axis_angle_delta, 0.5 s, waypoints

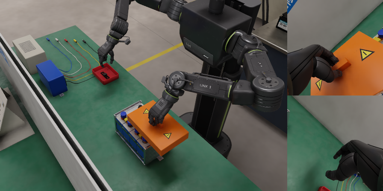R 467 -284 217, 0 0 -100, 100 1 0, 22, tips 12 15 105, 13 63 105, 5 36 62, -8 34 55, -18 33 50. L 509 167 229, 0 1 -100, -100 0 0, 9, tips 12 -27 104, 20 -48 105, 5 -49 105, -9 -36 47, -18 -35 43. Base. Camera 959 684 1055, -42 -57 -71, -80 60 0

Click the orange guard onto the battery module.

right position: 0.0 -0.1 0.0; rotation: 0.99 0.06 0.13 0.1; gripper: 2.2; thumb: 0.0 0.0 0.0; index: 0.0 0.0 0.0; middle: 0.0 0.0 0.0; little: 0.1 0.0 -0.1
left position: 0.2 -9.1 -1.2; rotation: -0.92 -0.24 -0.30 0.3; gripper: 0.0; thumb: 0.9 -4.6 -3.3; index: -0.6 2.6 -1.5; middle: -0.2 2.4 -1.6; ring: 0.0 0.0 0.0; little: 0.0 0.0 0.0
base: 0.0 0.0 0.0
